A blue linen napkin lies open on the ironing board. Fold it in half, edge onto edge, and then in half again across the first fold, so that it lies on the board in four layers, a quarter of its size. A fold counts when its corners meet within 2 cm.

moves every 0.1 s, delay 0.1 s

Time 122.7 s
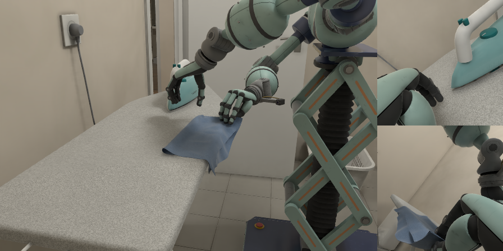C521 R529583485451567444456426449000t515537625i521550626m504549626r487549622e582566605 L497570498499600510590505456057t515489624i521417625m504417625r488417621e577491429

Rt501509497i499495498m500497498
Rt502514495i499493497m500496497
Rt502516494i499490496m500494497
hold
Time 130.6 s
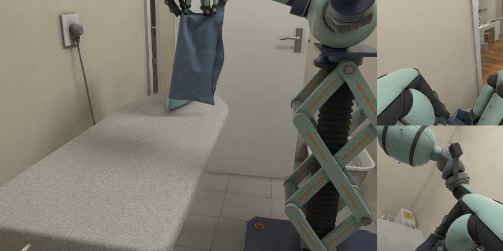C521 R517507509474581448448442437000t514539625i521550625m503548626r487547622e564482629 L494504514509591540580517442000t513464625i521453624m504450625r488453622e578477433

hold
hold
hold
hold
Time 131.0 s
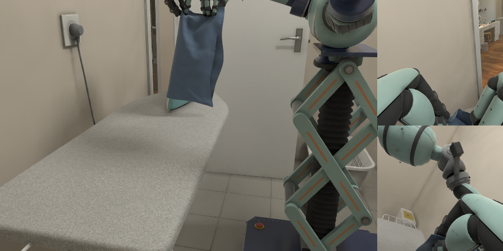C521 R517508509474581447448443437000t514539625i521550625m503548626r487547622e564482629 L494504514509591540580517442000t513464625i521453624m504450625r488453622e578477433

hold
hold
hold
hold
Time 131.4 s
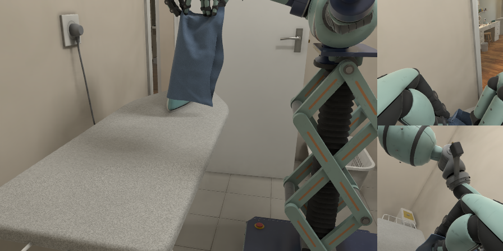C521 R517508509474581447448442437000t514539625i521550625m503548626r487547622e564482629 L494504514509591540580517442000t513464625i521453624m504450625r488453622e578477433

hold
hold
hold
hold
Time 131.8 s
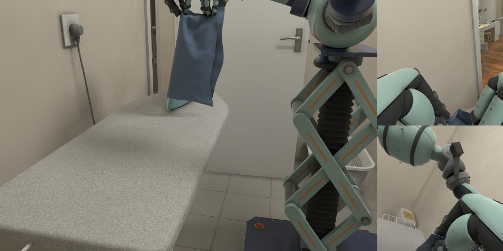C521 R517508509474581447448442437000t514539625i521550625m503548626r487547622e564482629 L494504514509591540580517442000t513464625i521453624m504450625r488453622e578477433

hold
hold
hold
hold
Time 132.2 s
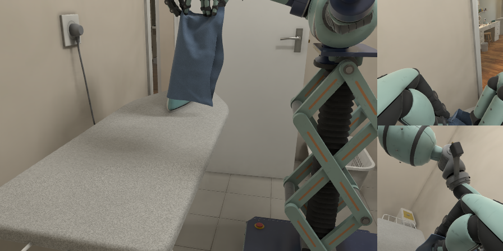C521 R517508509474581447448442437000t514539625i521550625m503548626r487547622e564482629 L494504514509591540580517442000t513464625i521453624m504450625r488453622e578477433

hold
hold
R501501501 L501502501502500499500
R500502502 L499506503503501498500
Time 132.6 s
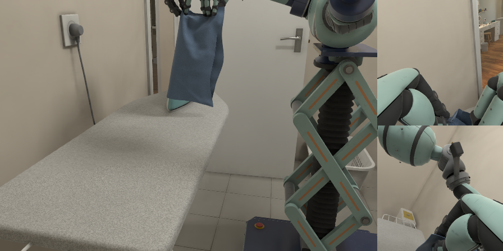C521 R517508509474581447448442437000t514539625i521550625m503548626r487547622e564482629 L494504514509591540580517442000t513464625i521453624m504450625r488453622e578477433

R498502503 L498508503504501497500
R498503503 L497508503505501497500
R498503503 L497508503506501497500
R499503502 L498508504505500496500
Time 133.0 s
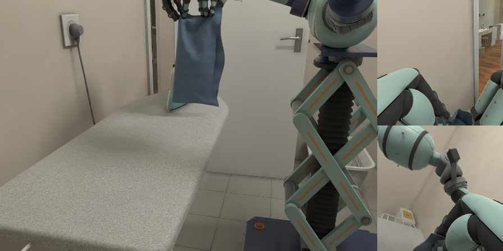C521 R515508510474581448448442437000t514539625i521550625m503548626r487547622e564482630 L492508516514588546579518442000t513464625i521453624m504450625r488453622e576478434

R499502502 L498507504505500496500
R499502502 L499506503504501497500
L500504501503501499500
hold
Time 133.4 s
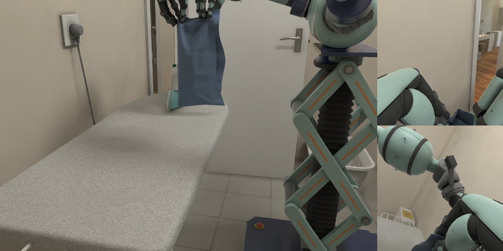C521 R513509511474581447448442437000t514539625i521550625m503548626r487547622e564483631 L491511518519584551580517442000t513464625i521453624m504450625r488453622e573480435

hold
L503499499
hold
hold
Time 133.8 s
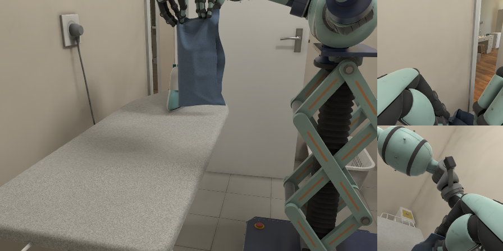C521 R513509511474581447448442437000t514539625i521550625m503548626r487547622e564483631 L491511518519583552580518442000t513464625i521453624m504450625r488453622e573481434

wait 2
R498506500500502501500 L499505504500503500500
R494513499499503501500 L496512507500506500500
R491520491498502501500 L493519499499506500500
R491522482498501502500e492526483 L492520487499504500500
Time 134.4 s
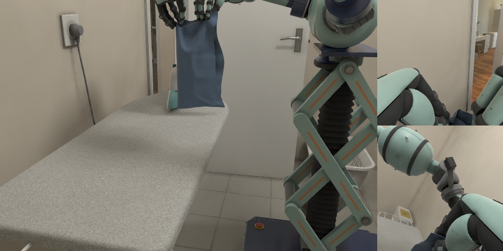C521 R512511511472580448447442439000t514539625i521550625m503548626r487547622e563487630 L490513519521583551577518439000t513464625i521453624m504450625r488453622e570481436

R495520474498500504500 L494518476500501500500
R498516471498499505500 L498515470501498500500
R500514471498499505500 L499513468500497500500
R500514473498499505500 L499513469499496500500
